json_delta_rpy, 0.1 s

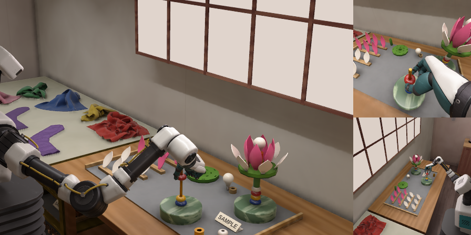R 534 -488 161, -3 54 -84, 100 5 -1, 18, tips 15 23 124, 15 67 125, 7 45 62, -10 42 56, -22 42 51. Base. Camera -442 -1709 915, 58 75 -33, 79 -61 1

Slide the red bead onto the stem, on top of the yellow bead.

{"arm": {"position": {"x": 0.3, "y": 0.8, "z": -16.5}, "grip": 0.03}}
